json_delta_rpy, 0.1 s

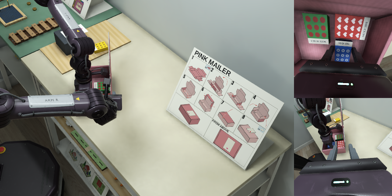R 573 -155 1008, 2 87 -50, 100 -4 -3, 36. L 482 10 818, 7 0 -100, 1 -100 0, 59. Base. Camera 649 -1207 2090, 5 69 -73, 100 -7 0

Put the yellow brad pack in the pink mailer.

{"left": {"position": {"x": -1.0, "y": 0.0, "z": 17.1}}}
